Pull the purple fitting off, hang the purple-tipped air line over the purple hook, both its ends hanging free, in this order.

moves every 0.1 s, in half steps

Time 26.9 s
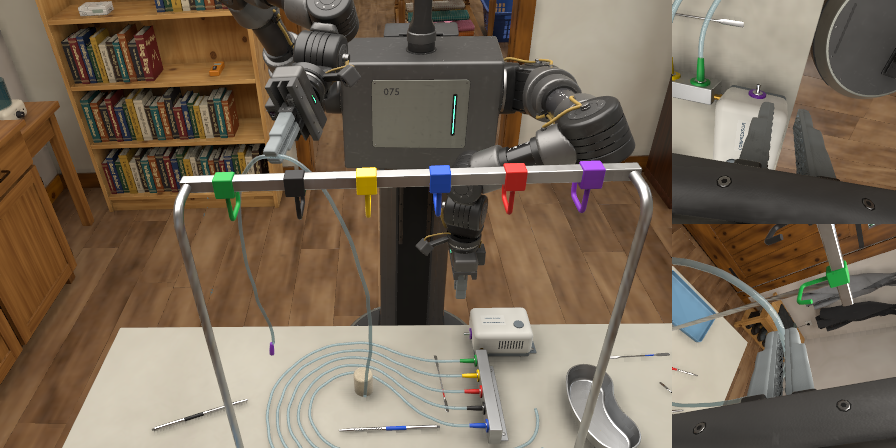C536 R474599432469532410477406474005e446560532 L554721490500600499505501600020e597619473

R611476487486476522500
R606486490488480517500e611492483
R594492491490482515500e607494486
R568498496491488511500
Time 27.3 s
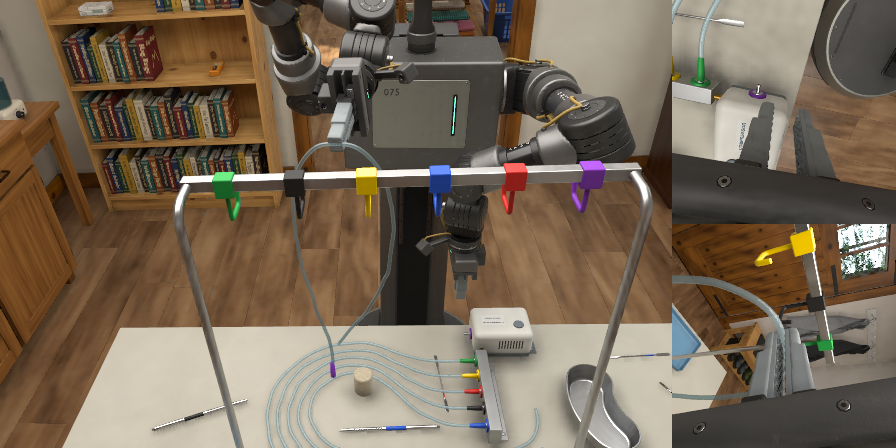C536 R497595430479520404493402481005e460558530 L554721490500600499505501600020e597619474

R540500497495492507500
R514502498
hold
hold
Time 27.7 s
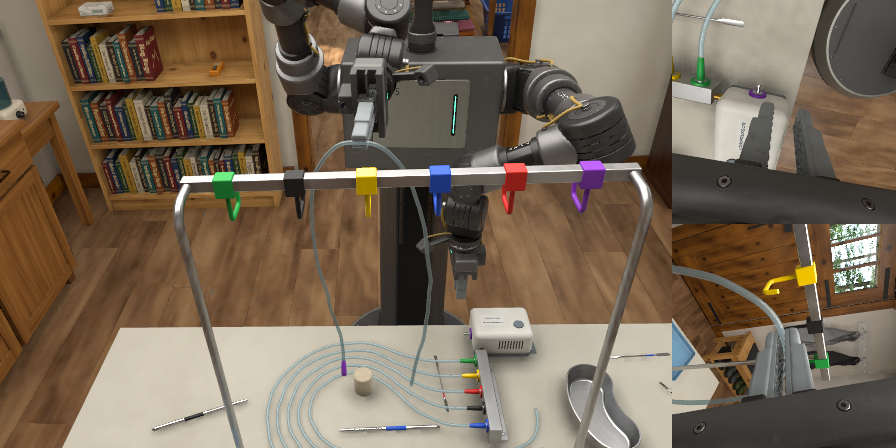C536 R502594429482518403497402483005e463558529 L554721490500600499505501600020e597619473

hold
hold
R498502500
hold
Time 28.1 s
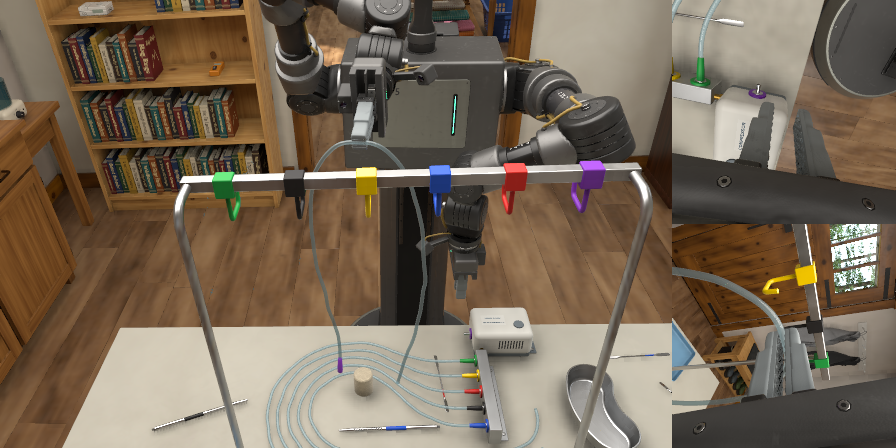C536 R502594429482518403497402483005e463558529 L554721490500600499505501600020e597619473

hold
hold
hold
B500500501
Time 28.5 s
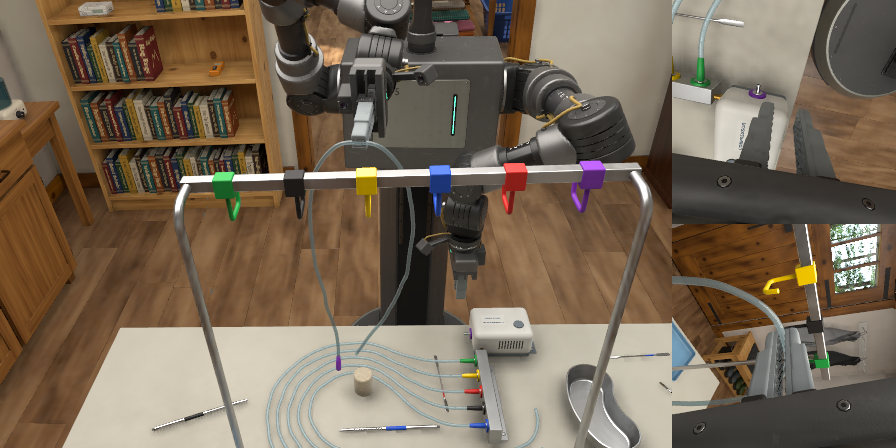C536 R502594429482518403497402483005e463558529 L554721490500600499505501600020e597619473

B500500510
B501500525
L500502500 B502500542
R504502500 B503500556
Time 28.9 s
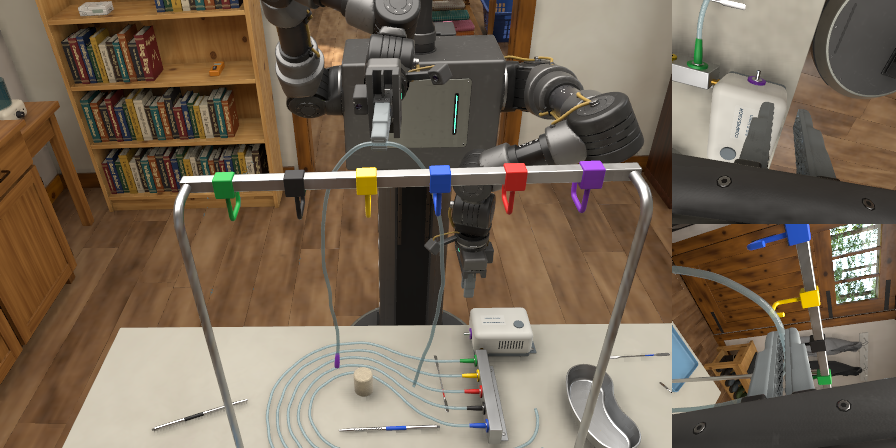C536 R512594427488518402497402482005e467558524 L560721491500600499499501600020e604619477

R506502497 B503500566
L502502500 B503500569
B503500569
R492500503 B503500563
